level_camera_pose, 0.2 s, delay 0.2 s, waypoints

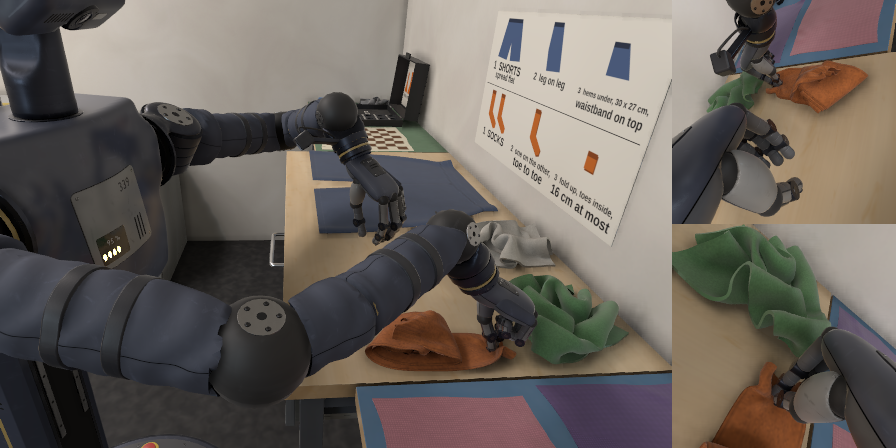R 267 467 541, 0 100 0, 100 0 5, 0, tips 11 43 124, 17 49 125, 7 44 67, -10 40 60, -21 40 54. L 76 369 707, 0 100 -1, -74 1 67, 20, tips 15 -29 124, 21 -64 125, 4 -65 125, -13 -65 121, -27 -67 109. Base. Camera 624, 2 45 89, 100 -4 0
R567617385500600500600500505000t500500500i500500500m500500500r500500500l500500500 L519592427500600499426501567020t500500500i500500500m500500500r500500500l500500500 B500500500

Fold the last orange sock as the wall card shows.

R566617385500600500600500505000t508530486i506472484m500501496r499502497l500502497 L519592427500600500425501566022
